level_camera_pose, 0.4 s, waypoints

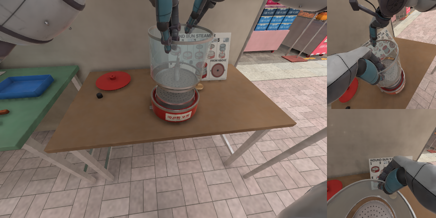R 107 130 595, -44 88 17, 36 0 93, 0, tips 21 49 152, 31 65 154, 9 64 154. L 17 128 386, 16 98 -7, -35 -1 -94, 0, tips 20 -49 153, 34 -67 154, 9 -68 154. Base. Camera 489, 0 73 69, 100 0 0
R527533399456588517536500593000t500500500i500500500m500500500 L504532347516598493465499406000t500500500i500500500m500500500 B500500500

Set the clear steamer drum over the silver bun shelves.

R527534398457589517536500593000t502534484i499484493m498486493 L505534346517598493464499407000t507465483i496517493m498517491
